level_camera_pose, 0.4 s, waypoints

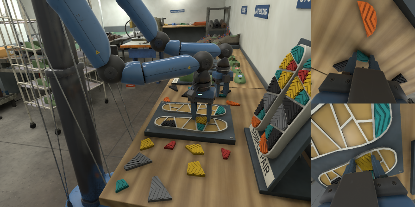R 164 397 728, 3 100 1, 91 -2 -42, 48. L 327 420 1014, 1 100 0, -97 1 -23, 38. Base. Camera 432, -2 41 91, 100 5 0
R541599432503600501591498458048 L582605503501600500403501477038 B500500500

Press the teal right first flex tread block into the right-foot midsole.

R541601432500600500590500457037 L582600503500600500403500477028
